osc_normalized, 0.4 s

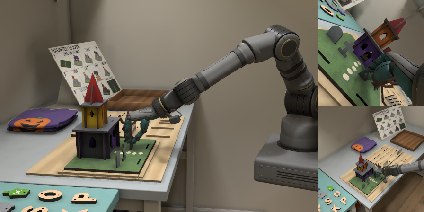R 491 403 48, 33 4 -94, 88 36 32, 2, tips 12 31 104, 18 46 106, 3 45 106. Base. Camera -58 1367 415, 42 -88 -23, -90 -43 -1

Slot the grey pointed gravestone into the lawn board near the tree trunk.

[0.000, 0.001, -0.003, 0.000, 0.000, 0.000, 0.69, -0.001, -0.042, 0.002, 0.001, 0.041, 0.001, -0.001, 0.047, 0.002, 0.000, 0.000, 0.000]
